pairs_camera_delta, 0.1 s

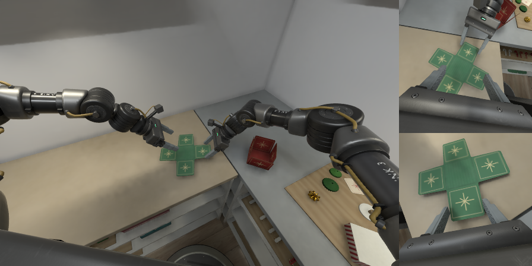R 37 78 737, -59 58 56, -4 -71 70, 77. L -112 28 633, 62 37 69, 32 68 -65, 87. Base. Camera 1420, 0 -69 -73

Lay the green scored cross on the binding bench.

R: position x=+1 y=+4 z=+15 rotation rx=+0.5 ry=-1.4 rz=-1.5 grip=-11 | L: position x=+0 y=+27 z=+56 rotation rx=+0.5 ry=+7.6 rz=+6.6 grip=+12 | base forward=+0 left=+0 turn_left=+0.0
